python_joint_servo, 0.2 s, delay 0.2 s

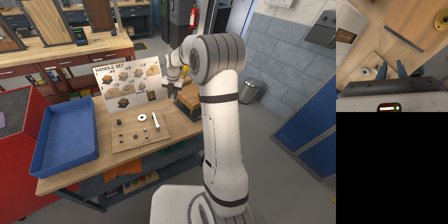R joints -14 31 91 0 58 32, 614 143 157, 0 0 -100, -31 -95 0, 26. Torso joints 496. Base. Camera 3 152 677, 68 2 -73, 3 -100 0
arm.servo_j([-0.252, 0.533, 1.586, 0.002, 1.019, 0.562])
arm.gripper.move(0.026)
torso.move(0.496)
base.move(0.000, 0.000, 0.000)

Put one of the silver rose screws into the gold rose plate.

arm.servo_j([-0.382, 0.514, 1.701, 0.005, 0.925, 1.008])
